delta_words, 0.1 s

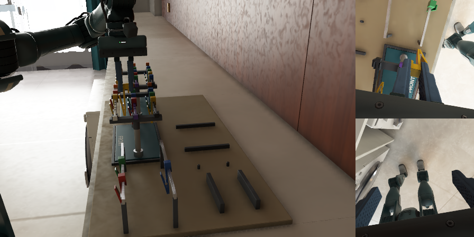R -362 223 325, 0 100 0, -58 0 -82, 110. L -131 243 818, 2 99 -15, -99 0 -15, 14. Base. Camera 481, -1 37 93, 100 2 0

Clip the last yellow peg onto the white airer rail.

R right 0 tipaway 0 L left 25 up 7 away 49 tipaway 0 close 14 B500500500
